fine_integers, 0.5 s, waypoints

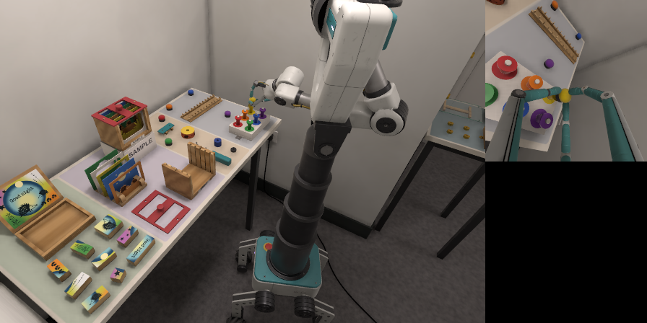R 235 -491 914, 50 -57 -65, -43 -82 38, 23, tips 0 -18 199, 11 6 198, -20 11 199. Base. Camera 180 680 1595, 5 -74 -68, -99 -11 4
23493,-49118,91390,24262,-3971,8740,2263,0,-1827,19869,1064,638,19831,-1980,1063,19886,0,0,0

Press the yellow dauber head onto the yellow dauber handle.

23905,-49225,91102,24251,-3923,8654,760,0,-533,19513,-354,-240,19229,-229,-158,19281,20,-2,0
